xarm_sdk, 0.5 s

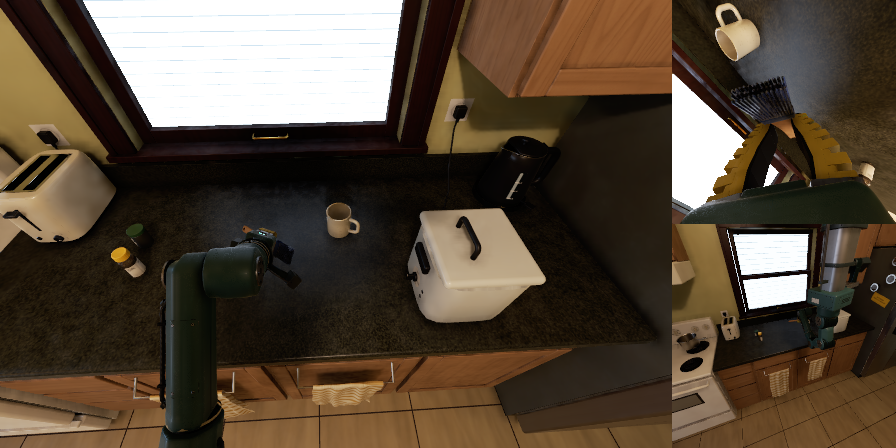R 210 477 206, 19 70 -68, -52 -51 -68, 19. Base. Camera 227 73 702, 23 61 -75, 94 -35 0
arm.set_servo_cartesian([210.2, 476.8, 205.6, -135.1, 15.7, -30.6])
arm.set_gripper_position(171)
base.move(0.0, 0.0, 0.0)

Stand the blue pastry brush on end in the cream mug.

arm.set_servo_cartesian([287.6, 519.1, 234.6, -132.0, -19.1, -9.4])
arm.set_gripper_position(60)
base.move(-0.1, 0.0, 0.0)
